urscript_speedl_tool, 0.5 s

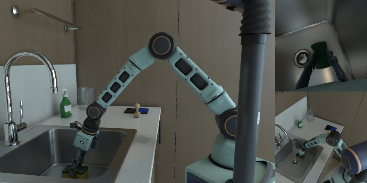R -265 447 806, -36 93 8, 19 0 98, 38. Camera 1223, 0 14 99, 100 0 0

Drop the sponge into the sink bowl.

speedl(in_tool([-0.003, 0.001, 0.014, 0.00, 0.00, 0.00]), a=5)
rq_move(191)
